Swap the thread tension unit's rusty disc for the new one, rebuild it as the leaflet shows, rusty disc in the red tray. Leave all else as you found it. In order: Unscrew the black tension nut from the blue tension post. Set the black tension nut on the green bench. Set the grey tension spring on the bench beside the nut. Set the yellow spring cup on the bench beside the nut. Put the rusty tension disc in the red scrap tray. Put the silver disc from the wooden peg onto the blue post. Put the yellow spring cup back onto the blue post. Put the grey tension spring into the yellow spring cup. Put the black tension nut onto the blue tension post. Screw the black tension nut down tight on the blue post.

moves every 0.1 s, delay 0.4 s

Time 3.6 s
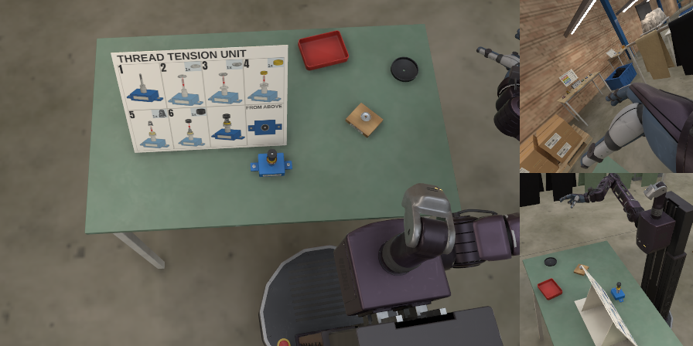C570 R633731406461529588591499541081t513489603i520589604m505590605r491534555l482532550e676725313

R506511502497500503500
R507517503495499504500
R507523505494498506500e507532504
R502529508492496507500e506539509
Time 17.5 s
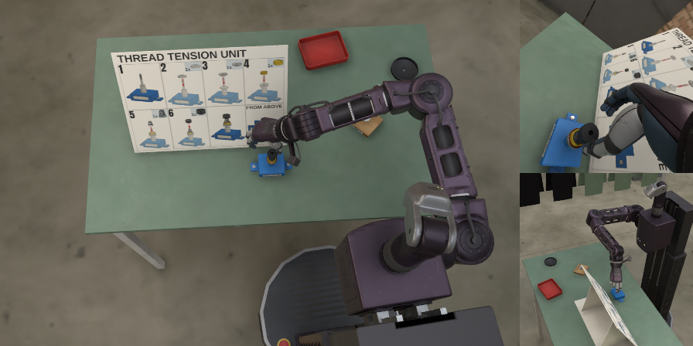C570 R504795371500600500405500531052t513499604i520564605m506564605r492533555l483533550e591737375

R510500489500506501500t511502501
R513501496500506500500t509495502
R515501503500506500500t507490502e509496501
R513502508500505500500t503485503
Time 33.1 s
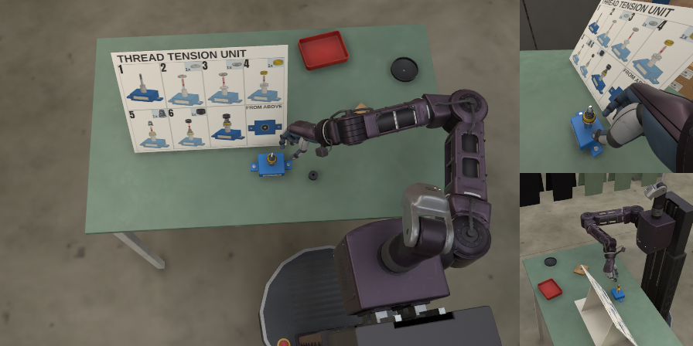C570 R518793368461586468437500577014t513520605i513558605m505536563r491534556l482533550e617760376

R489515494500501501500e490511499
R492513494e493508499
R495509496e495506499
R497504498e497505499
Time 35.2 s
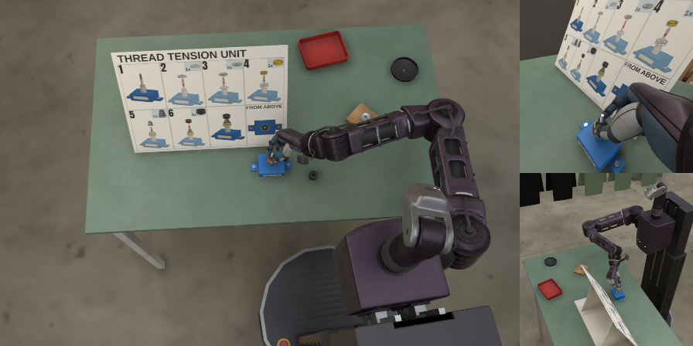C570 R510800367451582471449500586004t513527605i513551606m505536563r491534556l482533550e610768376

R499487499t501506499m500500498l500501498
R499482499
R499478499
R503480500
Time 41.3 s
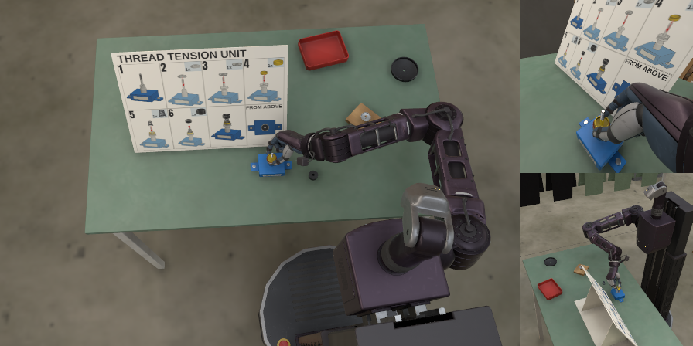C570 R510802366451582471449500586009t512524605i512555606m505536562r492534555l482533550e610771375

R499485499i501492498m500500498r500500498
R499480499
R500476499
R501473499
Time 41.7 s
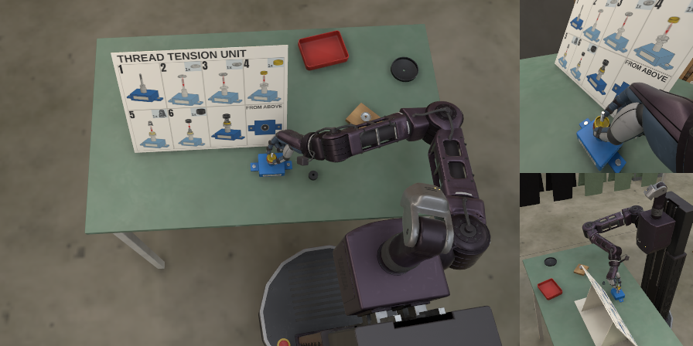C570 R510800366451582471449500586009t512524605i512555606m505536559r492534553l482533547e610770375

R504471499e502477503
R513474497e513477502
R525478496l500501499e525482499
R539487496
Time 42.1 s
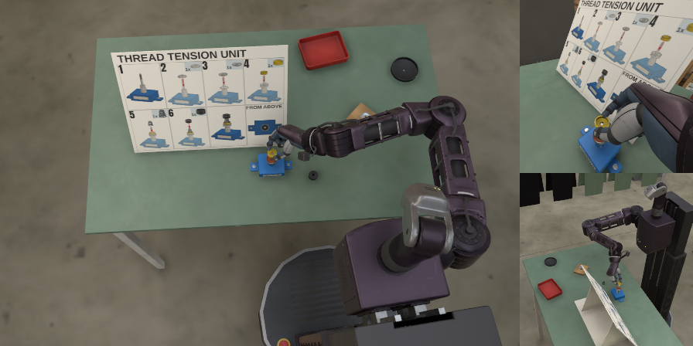C570 R510791366451582471449500586009t512524605i513555606m506536557r492534551l482533547e609764377

R549495496
R552500495
R551503495
R542511495
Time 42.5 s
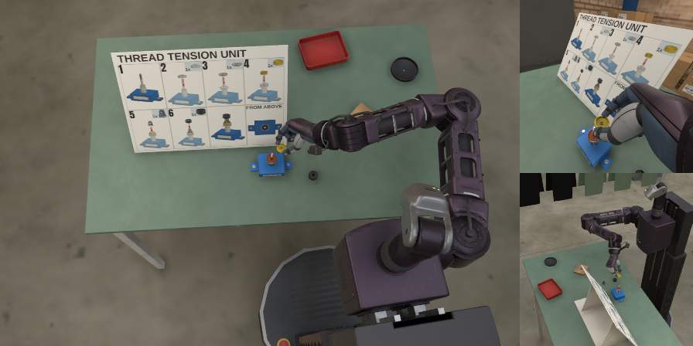C570 R520782366451583472449499586009t512524605i513555606m506536557r492534551l482533546e619756376

R531522496
R517535498e522519484
R507543500
R502543500
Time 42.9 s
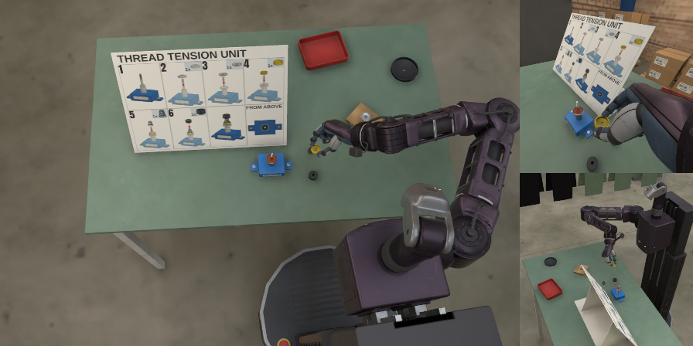C570 R539783364451582472449499586009t512524605i513555606m506536557r492534551l482534546e636757371

R500535499
R499524499
R499513500
R499505500
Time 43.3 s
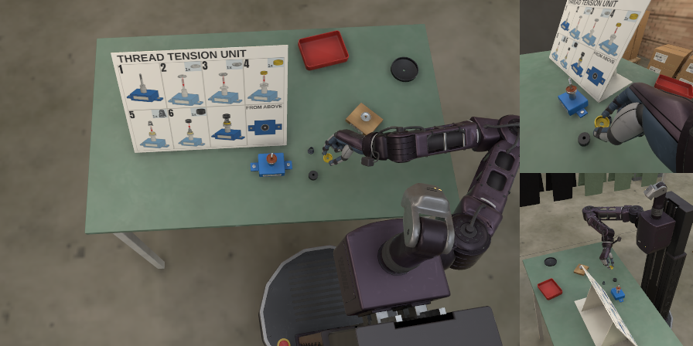C570 R546797364451582471449500586009t512524605i513555606m506536557r492534551l482534546e647765364

hold
hold
R496501497
R493503495
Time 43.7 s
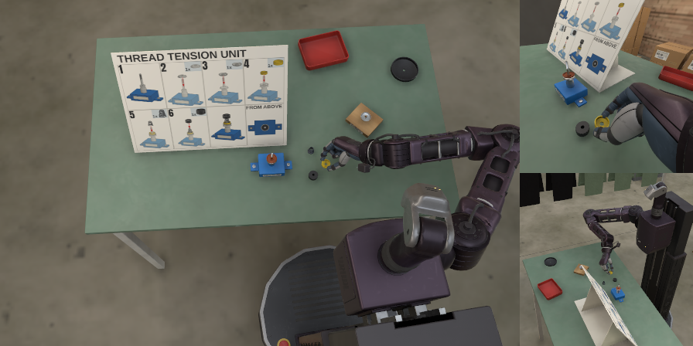C570 R546806364451582471449500586009t512524605i513555606m506536557r492534551l482534546e647772361

R488507492
R484509490
R485511490
R487511492e487511503
R493510495e492507501
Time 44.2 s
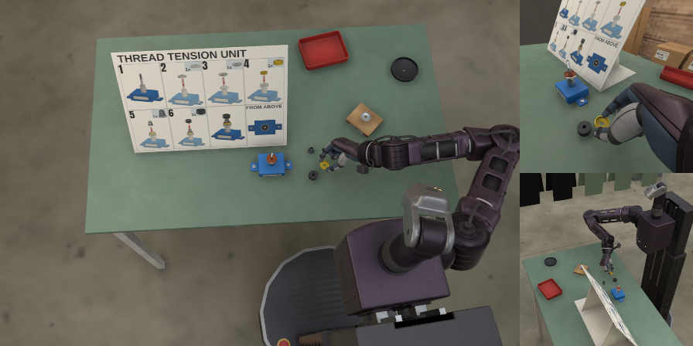C570 R544807363451582471449500586009t512524605i513555606m506536557r492534551l482534546e645775362

R496508497
R499505499
R499503499
hold
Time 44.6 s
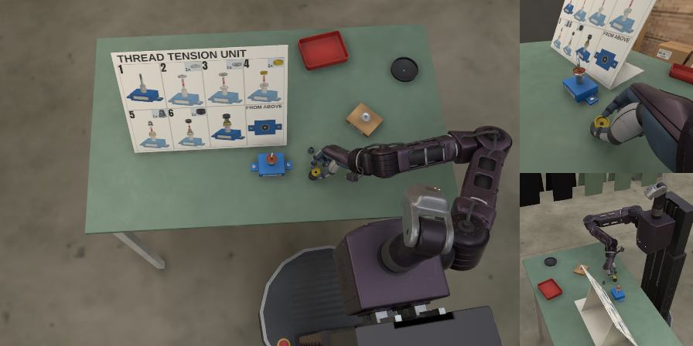C570 R539811359451583471449500586009t512524605i513555606m506536557r492534551l482534546e640779363

hold
hold
hold
Rt501506499i501494499
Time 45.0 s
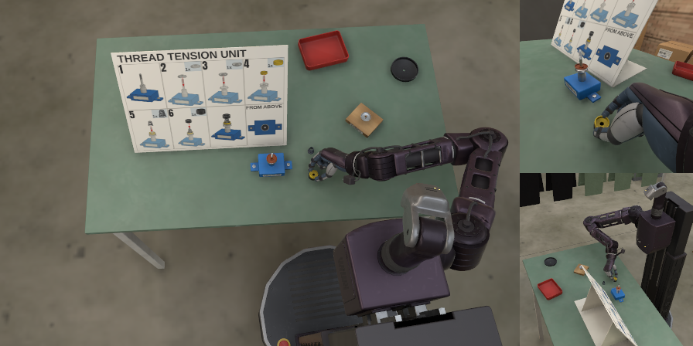C570 R539814359451582471449500586009t512524605i513555606m506536557r492534551l482534546e639781363

Rt500502500i500498500
Rt500499500i500501500
Rt500497500i500503500
Rt500495499i500505499
Rt500492499i500508499m500500502r500500502l500500501
Rt500495499i500505499
Ri500502500m500500504r500499502l500500502
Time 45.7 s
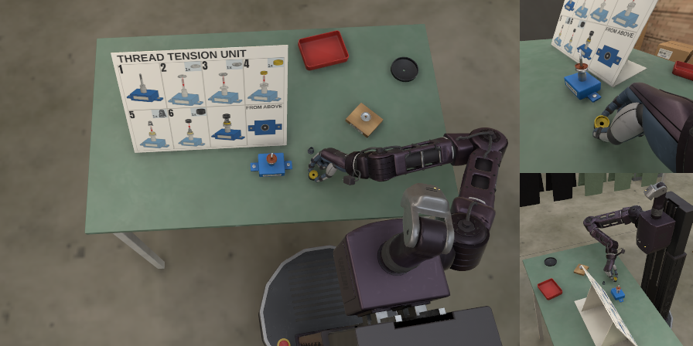C570 R539814359451582471449500586011t512522605i513557606m506536557r492534551l482534546e639781363

R499499500r500500502
R498496500
R497491501t501498500i500502500m500500501r500500502l500500501
R489484504
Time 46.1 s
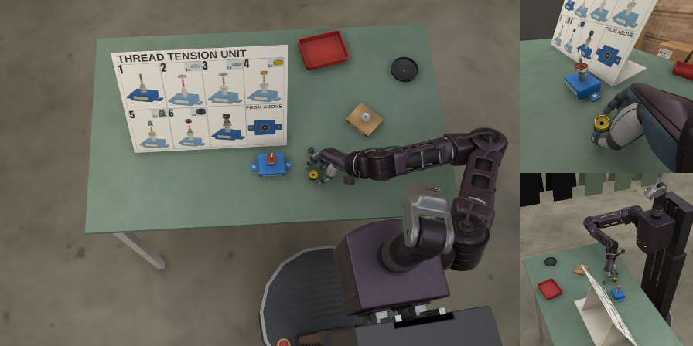C570 R539814359451582471449500586021t512516604i513563605m506536560r492534553l482534547e639781363

R480478508l500500501
R469476513l501499502
R462476516l501499501e463482520
R459478516
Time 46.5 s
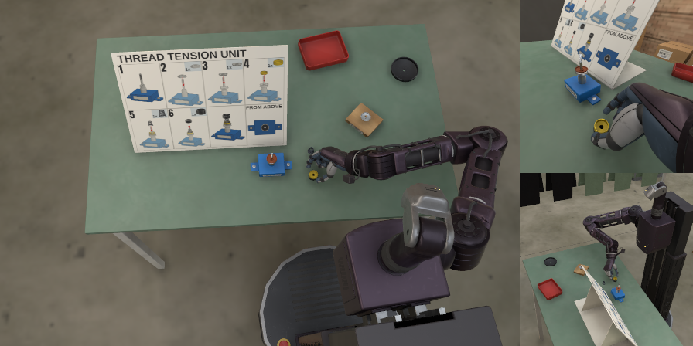C570 R537810360451582471449500586022t513515604i513564606m506536562r492534555l482534549e637779365

R462483514
R469493508
R476502503
R484510498
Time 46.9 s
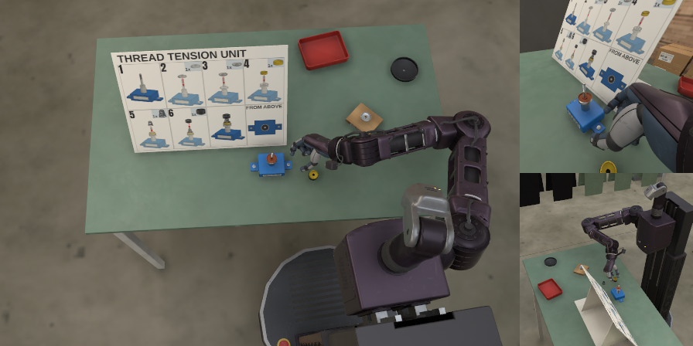C570 R523801366452583471449500586023t513515604i513565605m506536562r492534555l482533550e622772373

R489513495
R492512494
R495509496
R497504498
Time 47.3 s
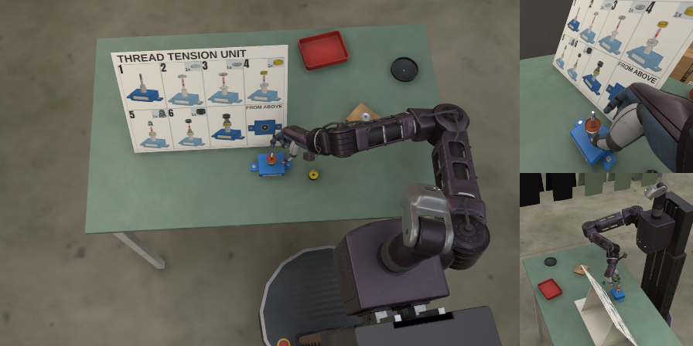C570 R512800368452583471449500586023t513515604i513565605m506536562r492534555l482533550e612773374

hold
R499500499
hold
hold
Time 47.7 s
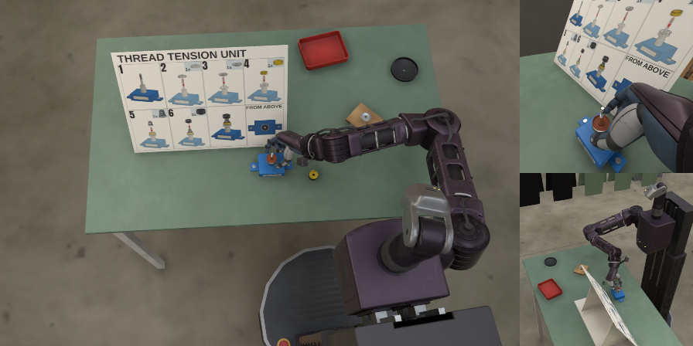C570 R510804367451583471449500586023t513515604i513565605m506536562r492534555l482533550e610776374

Rt500505500i500495500
hold
Ri500494500
Rt500503500i500494500
Rt500503500i500494500
Ri500494500
Rt500502500i501496499
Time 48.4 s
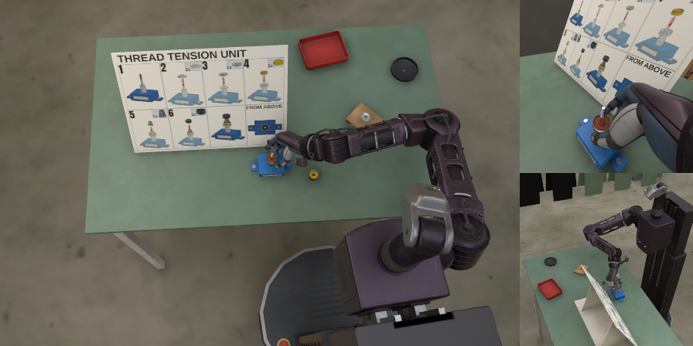C570 R510804367451582471449500586018t513518604i513561606m506536562r492534555l482533550e610776374

Rt500504499i501495498m500500498r500500498l500500498
R499499499t500505499m500500497
R499497499t500507499i500493499r500500497
R499493499m500500497l500500498
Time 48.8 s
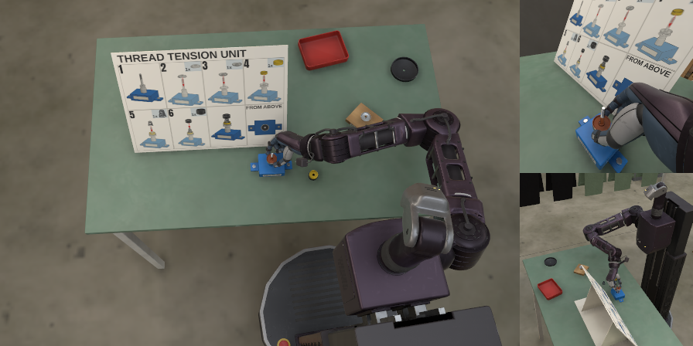C570 R510804367451582471449500586014t513519604i512556606m506536562r492534555l482533550e610776374

R500487499r500500498
R500482499r500501498l500501498e498485504
R499478499
R500475499
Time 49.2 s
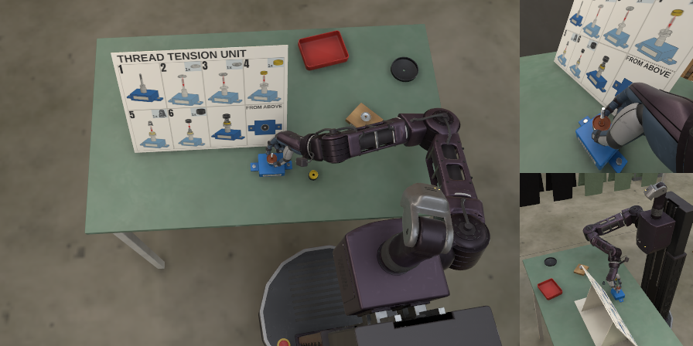C570 R510804367451582471449500586014t513520604i513556605m506536559r492533553l482533548e610776374

R502475500500501500500
R509479505500503500500
R519485512500505500500
R530492520500508500500
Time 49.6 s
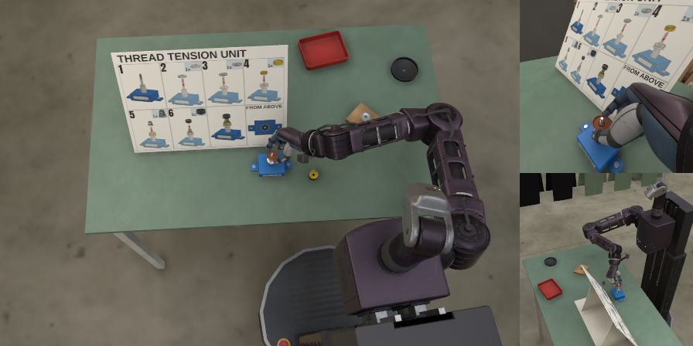C570 R510796367451582471449500586013t513520605i512555606m506536557r492534551l482534546e609769375

R539497526500511500500e539495494
R544501529500512500500e544497490
R545502531500513500500e543498487
R542503534500513499500e538498487
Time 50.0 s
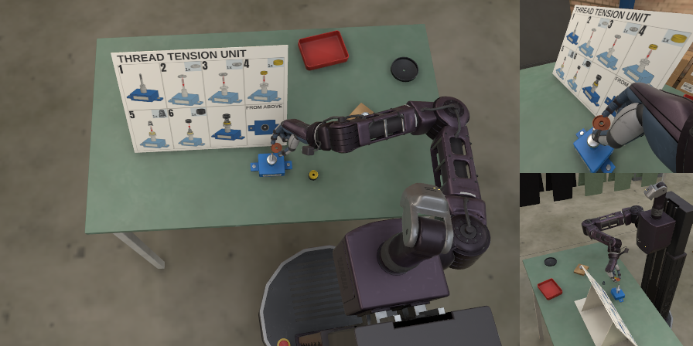C570 R516788370450582474453500588013t513520605i512555606m506536557r492534551l482534546e616765376

R536505538500513499500e530499488
R529507542501513500500e521501490
R523508546501513500500
R516509549500512500500
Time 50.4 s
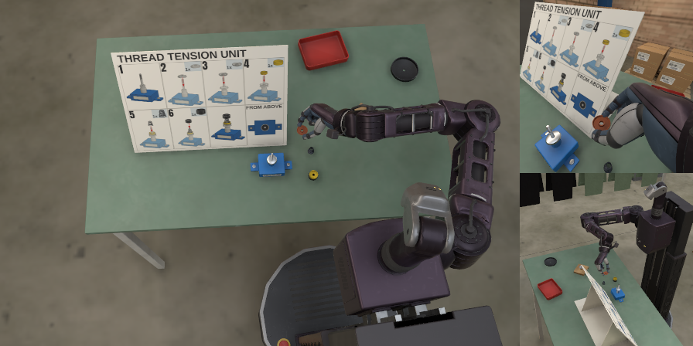C570 R534788384446582483470500595013t513520605i512555606m506536557r492534551l482534546e634764371

R510508553500513499500
R505507553501513499500
R502507554501513500500
R501508553501513500500e476501510
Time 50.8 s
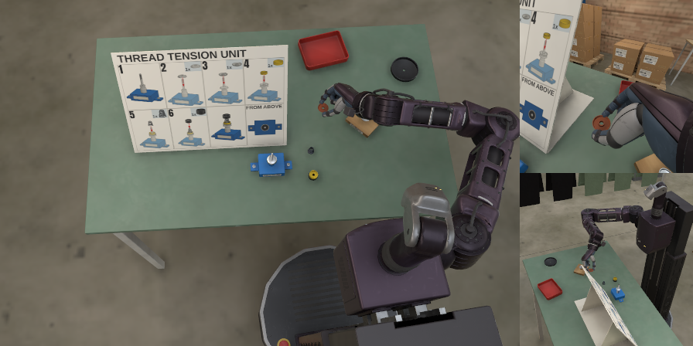C570 R546791402444582493488500599013t513520605i512555606m506536557r492534551l482534546e639765368

R501508554500513500500e473500510
R501508553501513500500e469498511
R501509552501513500500
R500511546501512500500
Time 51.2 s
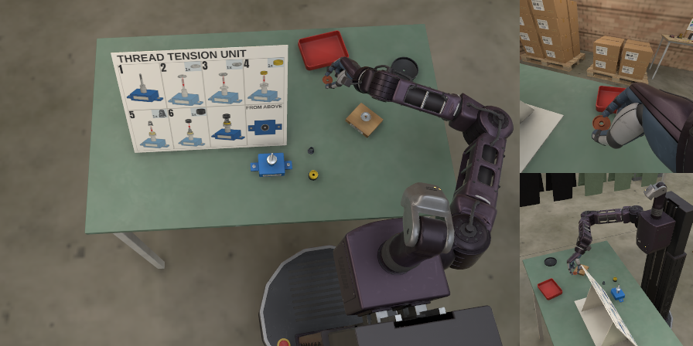C570 R548794425444582503506500600013t513520605i512555606m506536557r492534551l482534546e631766371

R499513535501509500500
R499513523501506500500
R499510510
R498506502
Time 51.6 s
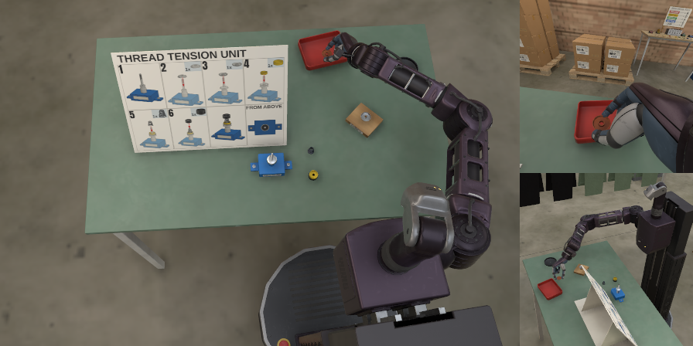C570 R549799448445582513523500597013t513520605i512555606m506536557r492534551l482534546e618766375

R498503499
hold
hold
hold
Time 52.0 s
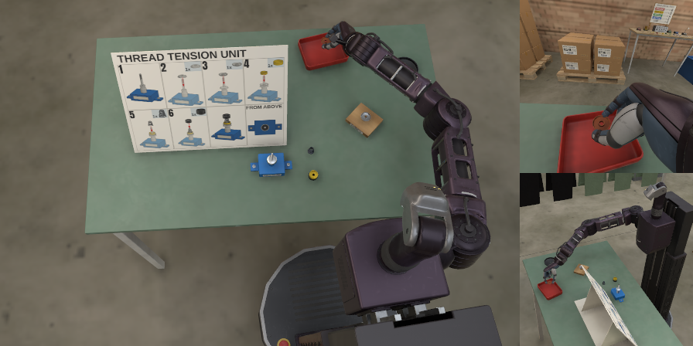C570 R550804456446582517530500595013t513520605i512555606m506536557r492534551l482534546e612768376

hold
hold
R499498498
hold
R499499499
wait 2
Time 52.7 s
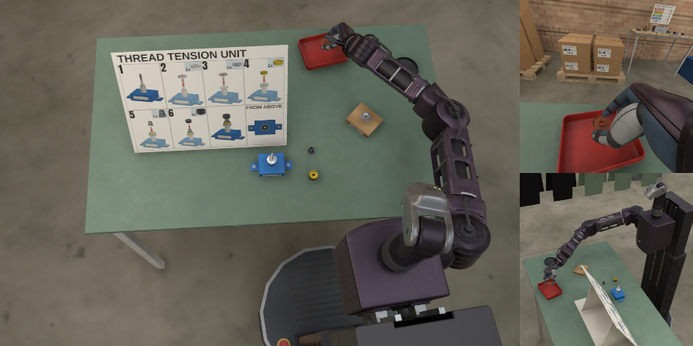C570 R549804456446582518530499595013t513520605i512555606m506536557r492534551l482534546e612768376

R499499499
R497500500
R494502501
R490506503
R485511506
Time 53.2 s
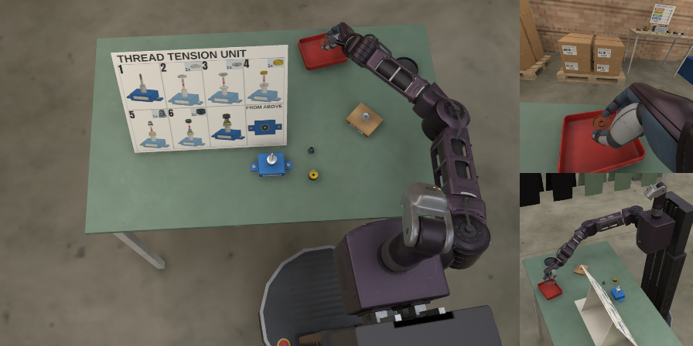C570 R549804456446582518530499595013t513520605i512555606m506536557r492534551l482534546e612768376

R484515506
R488518504
R494517502
R498514500
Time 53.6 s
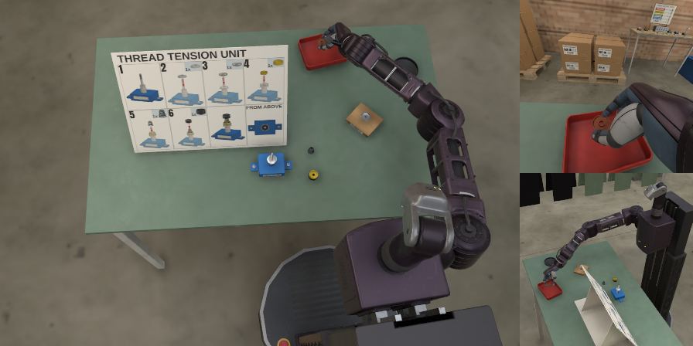C570 R546807458446582518530500595013t513520605i512555606m506536557r492534551l482534546e606769376

R499510499
R499506499
hold
hold
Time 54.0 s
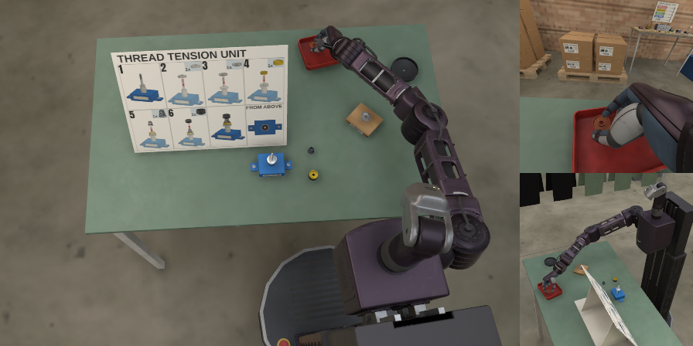C570 R542814460446582518530500595013t513520605i512555606m506536557r492534551l482534546e599772375

hold
Rt501503499i501497499
Rt500501500i500499500
Rt500498500i500502500
Rt500496500i500504500
Rt500492500i500511499m500500501r500500501l500500501
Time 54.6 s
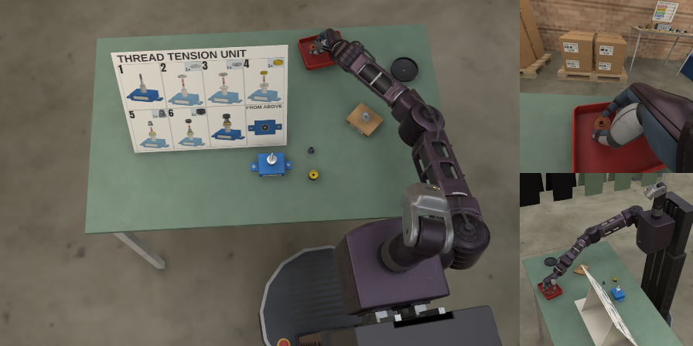C570 R542816460446582518530499595013t513520605i512555606m506536557r492534551l482534546e599772375

Rt500494500i500509499m500500502r500500502
Rt500498500i500505500m500500504
Rt500501500r500500502l500500501
R500497499i500499500l500500501
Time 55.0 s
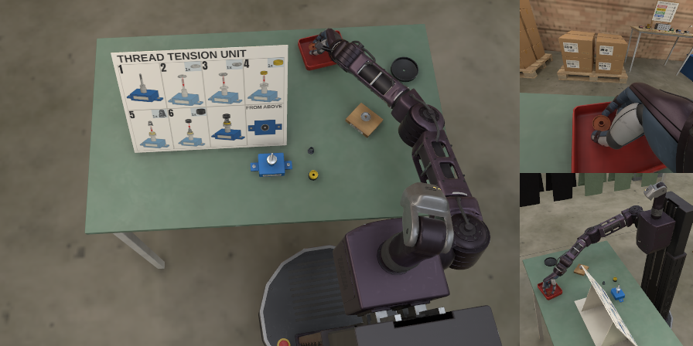C570 R542816460446582518530499595018t513517605i513558606m506536557r492534551l482534546e599772375

R500493499m500500501r500500502l500500501
R499486499l500500501
R499479498r500500502l501499503
R499477498
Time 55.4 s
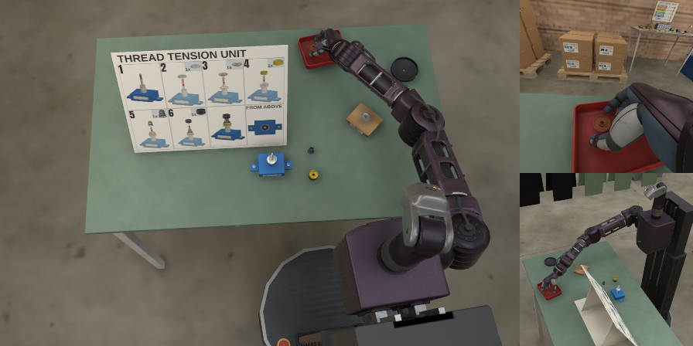C570 R542815460446582518530499595025t513513605i512566606m506536561r492534553l482534547e599772375

R499481499l500500501
R499487499e501491503
Rm500500501
hold
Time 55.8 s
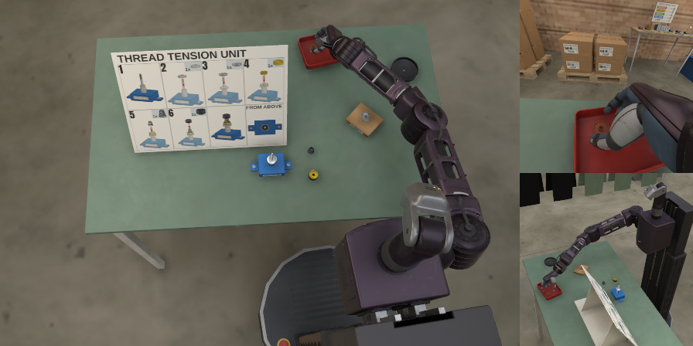C570 R543809460446582518530499595024t513514605i512565605m506536562r492534555l482533549e601769376

Rl500499501
hold
hold
Rt500498501i501503501m499500503
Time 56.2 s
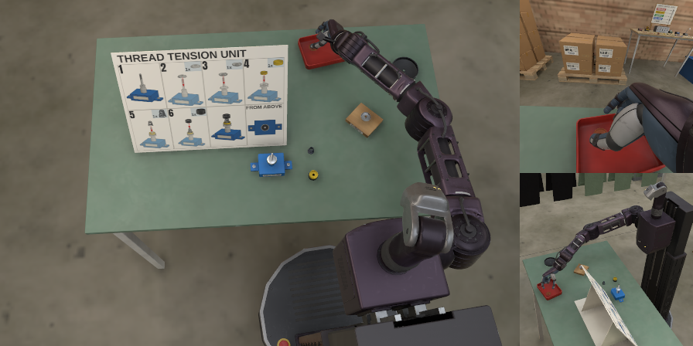C570 R542805460446582518530499595024t513514605i512565605m506536562r492534556l482533550e602767376

Rt500491501i502511501m499503516
Rt500483500i504516501m498520535
Rt500479498i505520498m500540537
Rt500483498i505514498m501550526
Ri504508498m502531509
Rm501519501
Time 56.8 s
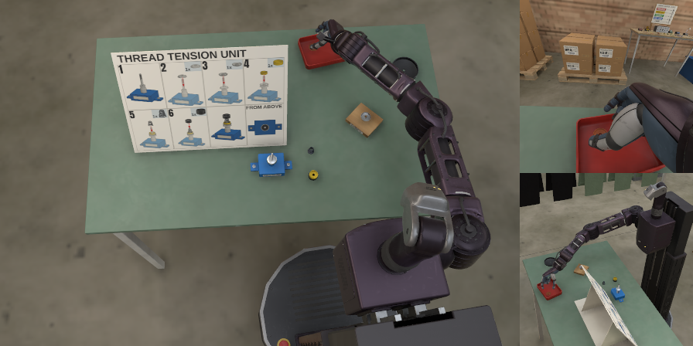C570 R542805460446582518530499595038t513506606i514575607m504539580r492534556l482532550e602767376

hold
hold
R502499495500498499500t500505501i500497501m500497500
R504498491499496497500t500517502i500488501m500488500
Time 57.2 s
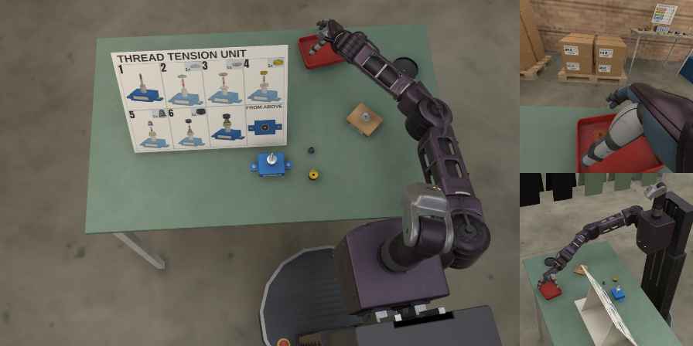C570 R542805460446582518530499595081t513490603i520589604m505585606r492534556l482532550e602767376

R508498484499492495500t500516501i500488501
R511497477499488494500t500513500i500490499m500489499
R514497472498485492500t500510499i500492499m500489499
R515497471498483492500i500490500m500488500
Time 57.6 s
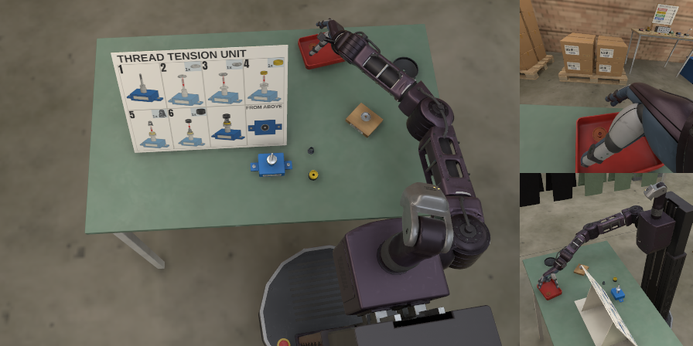C570 R543805458447583516528499596077t513495604i520584606m505585606r492534556l482532550e604767376

R515497470499483491500t500507500i500499500m500499500l501500499
R515497470500483491500t500509500i500499500m500501500r500500498l501501498e530492495
R514496470500483491500t500501500i500499500m500499500r500499500l500501500e528491494
R514497469500483492500t500502500i500495500m500495500r500500499l500500499e527491493
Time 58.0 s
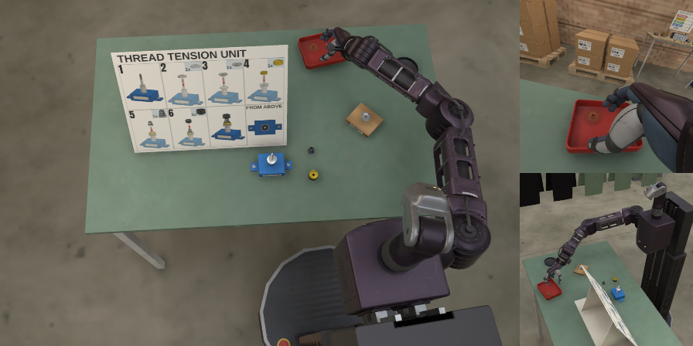C570 R549804448454589505508499600047t513510604i520571605m505570605r492534556l482532550e617767375

R515497469501484492500t500498500m500496500r500500501l500500501
R515497469501483491500t500501500i500499500m500499500
R515497469502483491500t500505500i500498500m500499500r500500499l500500499
R514497470502483492500t500501500r499500500l501500500
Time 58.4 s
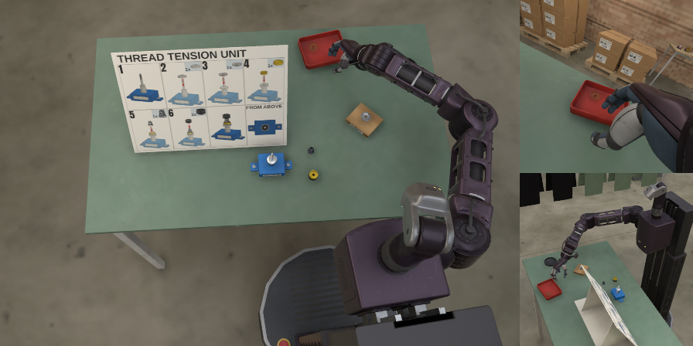C570 R555804437464593497488499599041t513516604i520569605m505569605r492534555l482533549e626764373

R514497469503483492500t500504500i500497500m500497500r500500498l500500499
R514497469503484492500t500496500i500499500m500498500r500500501l500500501
R515497469504484492500
R515497469504483493500t500496500
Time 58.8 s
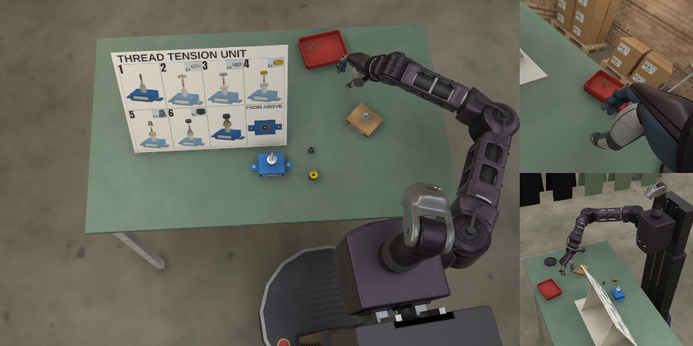C570 R563803423478597492462499592035t513518604i520565605m505566605r492534555l482533549e639761369

R515498469504483493500
R514499470504484493500
R511502474504487494500
R509505480503490496500
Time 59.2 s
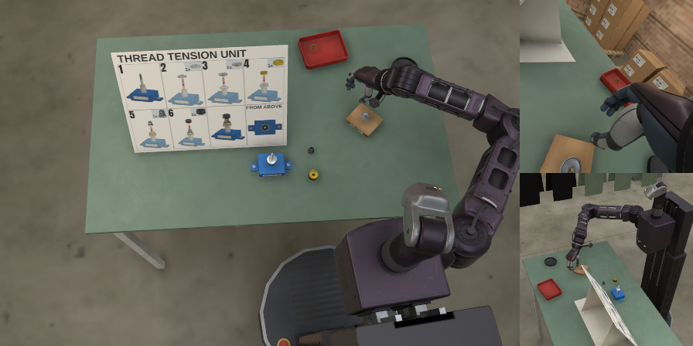C570 R570802410491599495441499581037t513515604i520564605m505564605r492534555l482533550e648759364

R505508488502494498500e508500493
R502508494501497499500e503500497
Re501500499
R499501499
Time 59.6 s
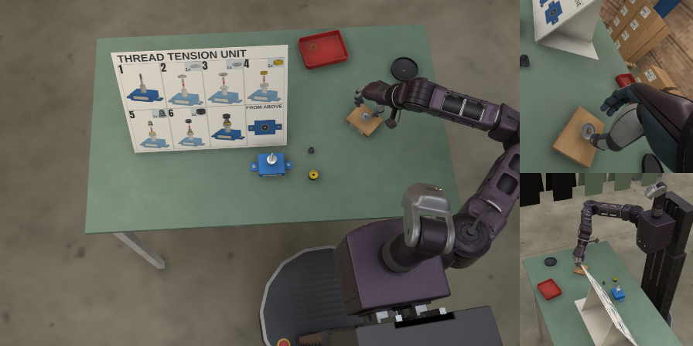C570 R575802401499600499428500569037t513514604i520564605m505564605r492534556l482533550e654758359

hold
hold
hold
R498502500
